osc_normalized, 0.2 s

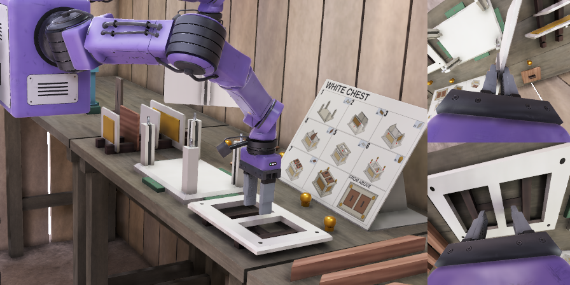R 454 -348 881, 0 0 -100, -3 100 0, 52. L 563 130 1107, 0 0 -100, 54 84 0, 15. Base. Camera -353 -1617 1417, 46 85 -26, 88 -47 5

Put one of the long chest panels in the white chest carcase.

[0.000, 0.000, 0.000, 0.000, 0.000, 0.000, -0.11, -0.075, -0.290, 0.000, -0.002, 0.011, -0.619, 0.82, 0.000, 0.000, 0.000]
